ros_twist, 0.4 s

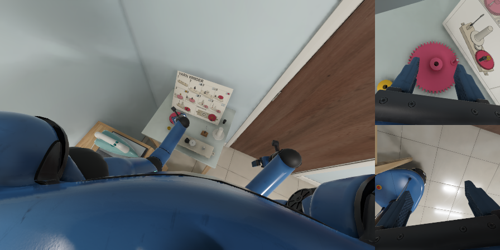R 299 -385 171, 9 -7 -99, 14 -99 8, 94. L 592 172 65, 59 35 -73, 56 -83 6, 64. Base. Head 9 62. Camera 94 10 905, 46 8 -88, 16 -99 0

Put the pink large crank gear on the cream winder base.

right_twist: {linear: {x: 0.000, y: 0.000, z: 0.000}, angular: {x: 0.00, y: 0.00, z: 0.00}}
right_gripper: {position: 0.094}
left_twist: {linear: {x: 0.009, y: 0.005, z: 0.000}, angular: {x: 0.15, y: 0.03, z: -0.11}}
left_gripper: {position: 0.064}
cmd_vel: {linear: {x: 0.000, y: 0.000}, angular: {z: 0.000}}
head: {pan: 0.00, tilt: 0.00}
